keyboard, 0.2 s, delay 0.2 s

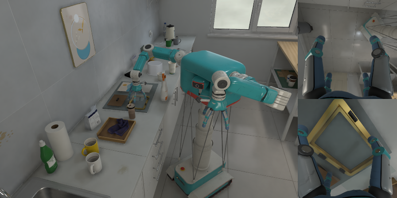R -143 936 1547, 0 100 -1, -20 -1 -98, 126, tips 0 -97 106, 68 0 124, 0 99 106, -70 0 123. L 290 646 828, 0 100 0, -53 0 85, 126, tips 0 73 123, 73 0 123, 0 -73 123, -73 0 123. Base. Camera 1852, -3 53 85, 100 5 0

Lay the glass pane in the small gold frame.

R> d1 f4 k2 l1
